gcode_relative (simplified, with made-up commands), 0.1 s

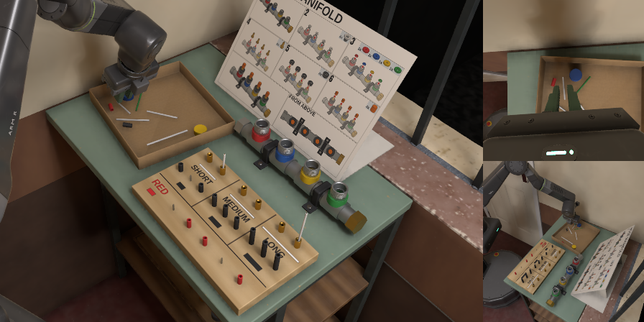R 689 209 49, 15 41 -90, 94 -34 0, 15. Base. Camera -67 -443 855, 63 29 -72, 47 -88 7

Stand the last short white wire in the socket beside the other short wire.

G91 G1 X-1.1 Y-0.3 Z-7.6 A0.5 B0.1 C0.5 S14.7
